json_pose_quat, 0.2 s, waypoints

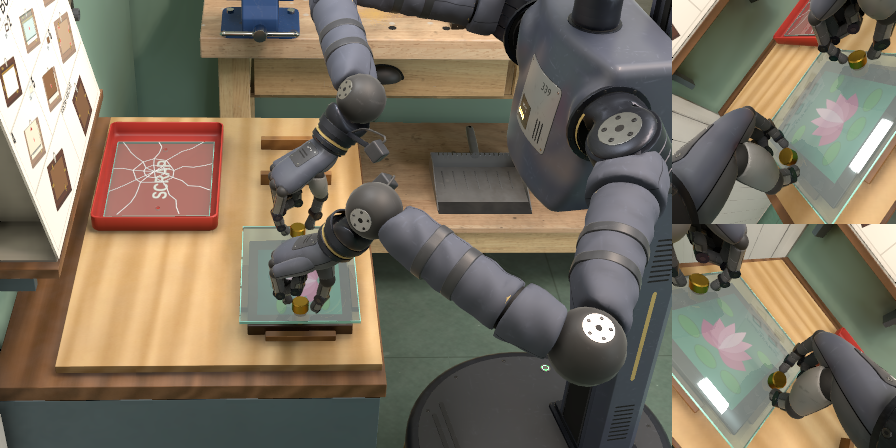R 507 54 70, 0 -1 -100, 98 20 0, 14, tips 15 27 124, 16 66 125, 7 45 63, -10 42 56, -22 42 51. L 531 229 69, 0 0 -100, -84 54 0, 15, tips 16 -26 124, 16 -68 125, 6 -44 69, -10 -40 61, -22 -41 54. Base. Camera 754 1415 1092, -18 -79 -59, -98 20 3
{"right": {"position": [0.507, 0.054, 0.070], "rotation": [0.002, 0.634, 0.774, -0.004], "gripper": 0.014, "thumb": [0.015, 0.027, 0.124], "index": [0.016, 0.066, 0.125], "middle": [0.007, 0.045, 0.063], "ring": [-0.010, 0.042, 0.056], "little": [-0.022, 0.042, 0.051]}, "left": {"position": [0.531, 0.229, 0.069], "rotation": [0.000, 0.478, -0.878, -0.002], "gripper": 0.015, "thumb": [0.016, -0.026, 0.124], "index": [0.016, -0.068, 0.125], "middle": [0.006, -0.044, 0.069], "ring": [-0.010, -0.040, 0.061], "little": [-0.022, -0.041, 0.054]}, "base": [0.000, 0.000, 0.000]}

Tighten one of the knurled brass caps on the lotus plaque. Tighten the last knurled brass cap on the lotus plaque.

{"right": {"position": [0.506, 0.055, 0.070], "rotation": [0.000, 0.315, 0.949, -0.001], "gripper": 0.010, "thumb": [0.016, 0.029, 0.124], "index": [0.015, 0.065, 0.126], "middle": [0.006, 0.043, 0.075], "ring": [-0.010, 0.040, 0.066], "little": [-0.021, 0.039, 0.059]}, "left": {"position": [0.532, 0.229, 0.068], "rotation": [0.001, 0.763, -0.647, 0.001], "gripper": 0.008, "thumb": [0.015, -0.031, 0.124], "index": [0.015, -0.063, 0.125], "middle": [0.006, -0.044, 0.074], "ring": [-0.010, -0.040, 0.066], "little": [-0.021, -0.039, 0.060]}, "base": [0.000, 0.000, 0.001]}
